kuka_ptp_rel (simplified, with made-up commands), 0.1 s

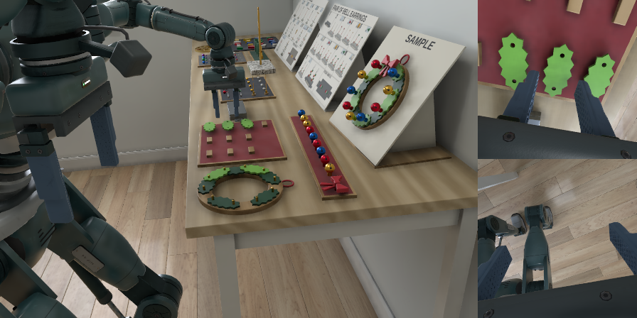R joints 115 79 -88 136 -67 104 -120, 281 -289 1044, 0 0 -100, 0 -100 0, 110. L joints 92 95 -106 118 83 -78 -57, 317 442 855, 0 0 -100, -99 -17 0, 42. Torso joints 361. Base. Camera 503 -670 1253, -13 89 -43, 99 11 -7

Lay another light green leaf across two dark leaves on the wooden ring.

L: PTP_REL {A1 -0.44, A2 -0.21, A3 -0.40, A4 -0.24, A5 -0.30, A6 0.77, A7 0.05}
